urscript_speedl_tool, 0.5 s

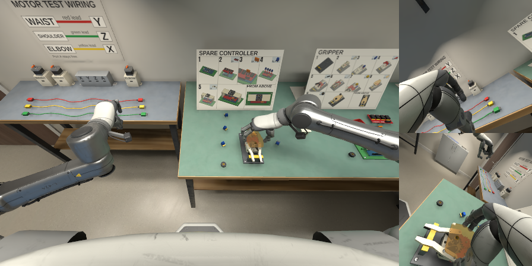R 243 599 385, 1 100 0, -97 1 23, 68, tips 12 10 134, 26 93 135, 7 93 135, -11 47 60. L -307 489 418, -9 87 49, 16 50 -85, 12, tips 16 -31 122, 18 -72 123, 6 -47 80, -11 -44 71. Base. Head 0 55. Camera 1531, 0 82 57, 100 0 0

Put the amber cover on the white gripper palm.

speedl(in_tool([-0.001, -0.001, 0.006, 0.04, 0.01, 0.03]), a=5) # right
rq_move(126) # right
set_thumb([0.000, 0.000, 0.000]) # right
set_index([0.000, 0.000, 0.000]) # right
set_middle([0.000, 0.000, 0.000]) # right
set_ring([0.000, 0.000, 0.000]) # right
speedl(in_tool([0.000, 0.000, 0.000, 0.00, 0.00, 0.00]), a=5) # left
rq_move(226) # left
set_thumb([0.000, 0.000, 0.000]) # left
set_index([0.000, 0.000, 0.000]) # left
set_middle([0.000, 0.000, 0.000]) # left
set_ring([0.000, 0.000, 0.000]) # left
set_base([0.000, 0.000, 0.000])
set_head([0.00, 0.00])
